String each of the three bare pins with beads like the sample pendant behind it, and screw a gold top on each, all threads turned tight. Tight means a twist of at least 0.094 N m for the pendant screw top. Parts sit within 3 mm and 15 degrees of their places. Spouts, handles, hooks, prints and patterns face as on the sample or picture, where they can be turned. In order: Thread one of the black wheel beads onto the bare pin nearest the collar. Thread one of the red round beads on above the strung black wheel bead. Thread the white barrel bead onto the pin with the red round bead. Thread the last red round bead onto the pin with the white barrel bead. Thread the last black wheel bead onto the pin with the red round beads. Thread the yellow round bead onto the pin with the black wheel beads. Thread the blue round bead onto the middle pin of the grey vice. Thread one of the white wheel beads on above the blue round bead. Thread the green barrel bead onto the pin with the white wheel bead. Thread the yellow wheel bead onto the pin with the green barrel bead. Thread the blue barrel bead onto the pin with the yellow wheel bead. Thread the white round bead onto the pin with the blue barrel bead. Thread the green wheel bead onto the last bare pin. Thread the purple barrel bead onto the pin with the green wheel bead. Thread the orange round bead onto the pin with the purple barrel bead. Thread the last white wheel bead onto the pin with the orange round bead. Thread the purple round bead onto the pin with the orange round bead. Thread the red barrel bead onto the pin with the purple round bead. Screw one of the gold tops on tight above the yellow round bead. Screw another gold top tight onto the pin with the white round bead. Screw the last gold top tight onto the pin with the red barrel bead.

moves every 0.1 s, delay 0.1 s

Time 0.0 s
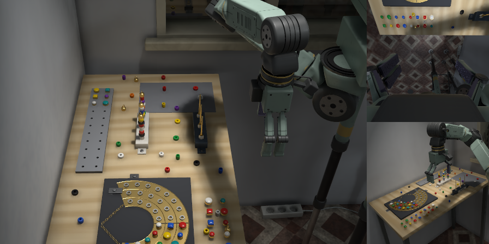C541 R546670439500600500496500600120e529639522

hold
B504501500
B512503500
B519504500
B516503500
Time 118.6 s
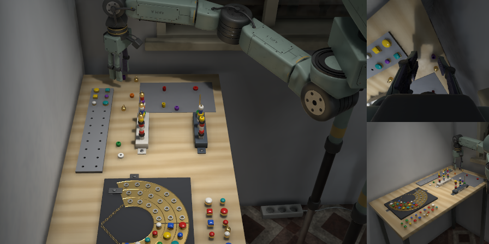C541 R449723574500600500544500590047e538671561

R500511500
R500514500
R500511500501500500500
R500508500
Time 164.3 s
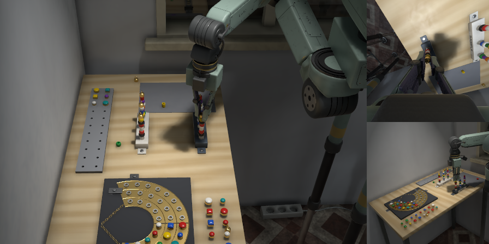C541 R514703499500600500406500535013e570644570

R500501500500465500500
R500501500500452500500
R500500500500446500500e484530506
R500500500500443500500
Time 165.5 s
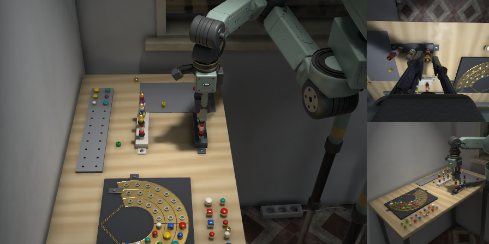C541 R514704498500600500516500401022e562660573

R500501500500442500500e501499500
R500500501500443500500e500502501
R501500501500441500500e501500500
R500500500500442500500e499502500
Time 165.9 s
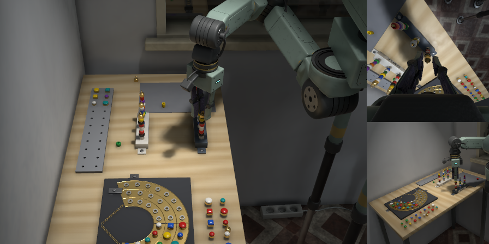C541 R515704499500600500583500444022e562660573

R500500500500442500500e500500500
R500500500500443500500e501499500
R500501501500441500500e500501500
R500501500500442500500e501499500
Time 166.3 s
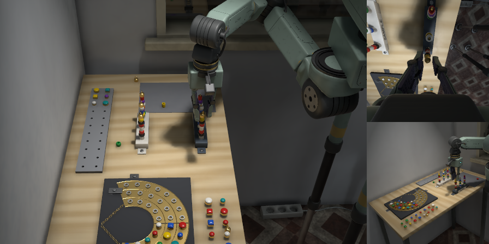C541 R515704499500600500598500522022e562660574

R499500500500442500500e499501500
R500500500500443500500e499500499
R500500500500443500500e500498499
R500501500500443500500e499502500
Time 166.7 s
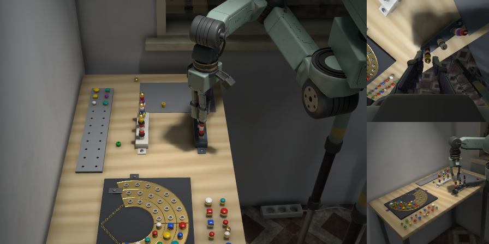C541 R514704499500600500550500587022e562661574

R500501500500442500500e501499500
R499500500500441500500e497505500
R500500500501444500500
R500500500500453500500
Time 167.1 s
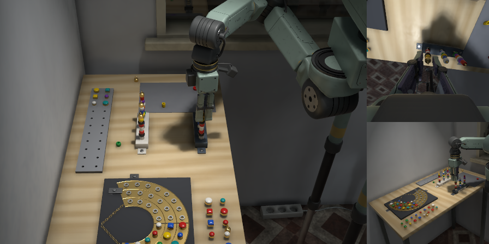C541 R514704499500600500471500596022e562661574

R500501500500465500478
R500500500500483500500
R500500500500499500500
R500500500500519500500
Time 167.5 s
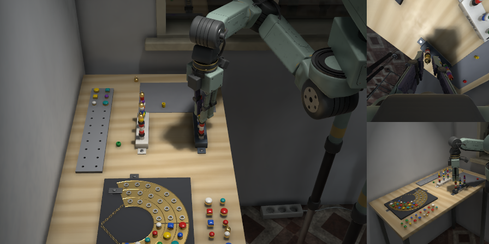C541 R514704499500600500428500570016e558668574

R500500500500535500500e510480500
R500500500500548500500
R500500500500554500500
R500500500500557500500e514470495
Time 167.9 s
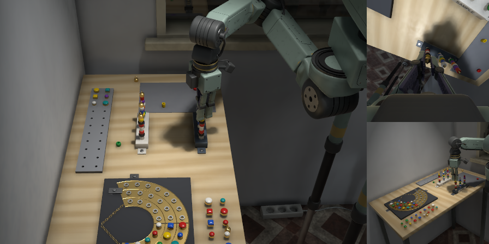C541 R514704499500600500464500593011e562662574

R500500499500557500500
R500500499500558500500e508483496
R500500500500558500500e504492498
R500500500500558500500e501498500
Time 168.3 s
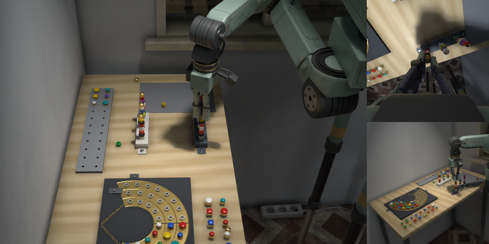C541 R515704499500600500543500590011e567651572

R500500500500557500500e500499500
R500500500500558500500e500500500
R500500500500558500500e499502500
R500500500500557500500e499503501
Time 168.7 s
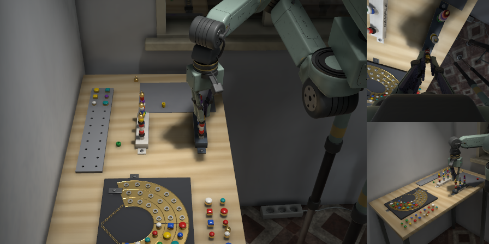C541 R515704499500600500596500529011e567650572

R500500500500558500500e501497499
R500500500500558500500e501499500
R500500500500558500500e498503500
R500500500500558500500e499500499
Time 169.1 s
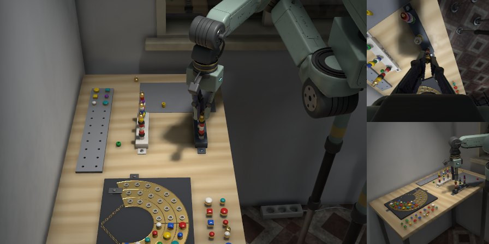C541 R515704499500600500587500451011e567650572

R500500500500557500500e499500499
R500500500500557500500e501497499
R500500500500559500500e500499499
R500500500501558500500e498503501
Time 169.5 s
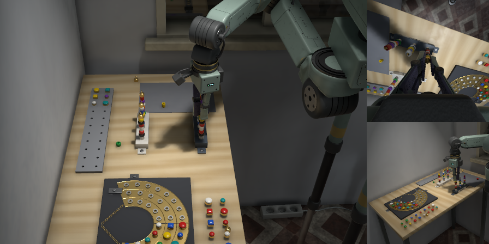C541 R514704499500600500523500403010e567651572

R500500500500558500500e499502500
R500500500500557500500e500499500
R500500500500557500500e500499500
R500500500500558500500e500500500
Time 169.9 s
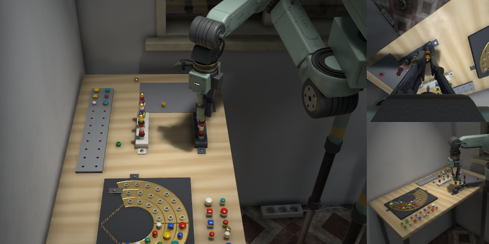C541 R514704499500600500444500417010e567651572

R500499500500557500500e499501500
R500499500500558500500
R500499500500556500500e509481495
R500499500500547500500e505491497
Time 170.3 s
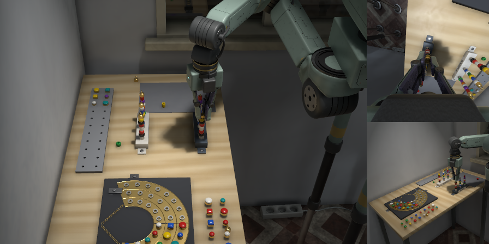C541 R514704499500600500401500484010e567649572

R500499500500534500500e500500500
R500499500500519500500
hold
hold
